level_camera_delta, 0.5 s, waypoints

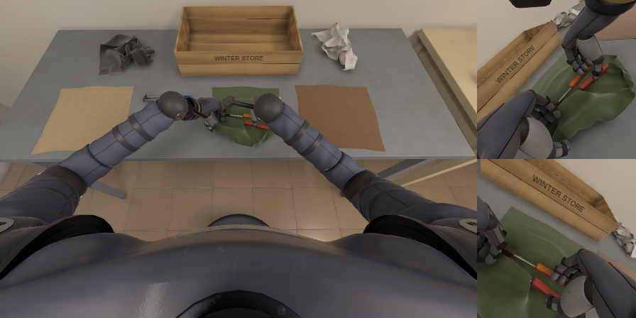R 59 562 408, -9 100 1, 17 1 98, 24, tips 15 27 124, 21 66 126, 4 67 125, -12 67 121, -28 69 109. L -77 562 392, 12 99 -2, -49 4 -87, 40, tips 15 -19 125, 21 -75 125, 4 -74 125, -12 -75 122, -28 -77 109. Base. Head 0 66. Camera 598, 0 91 41, 100 0 0

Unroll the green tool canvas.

R497517497500501500501t500500500i500500500m500500500r500500500l500500500 L501518496497502500501t500500500i500499500m500500500r500499500l500500500 B500500500
